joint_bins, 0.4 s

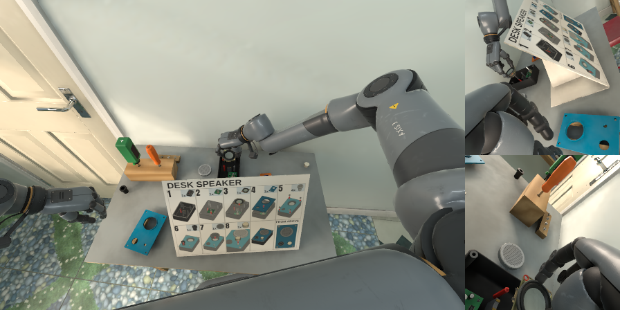R joints 74 45 -120 80 20 5 55, 598 -94 97, 13 -3 -99, 39 92 2, 32, tips 17 12 124, 26 76 125, 6 44 66, -13 42 58. L joints -18 72 0 121 99 -63 -61, 389 329 194, 0 -1 -100, -25 97 -1, 0, tips 24 -32 124, 25 -60 125, 6 -35 77, -12 -33 67. Torso joints 795. Base. Head -11 54. Camera 122 -15 760, 57 -12 -81, -20 -98 0

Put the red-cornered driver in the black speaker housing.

122 124 131 120 128 130 125 45 128 128 128 128 128 128 128 128 128 128 128 128 128 128 128 128 128 128 128 1 128 128 128 128 128 128 128 128 128 128 128 128 128 128 128 128 128 128
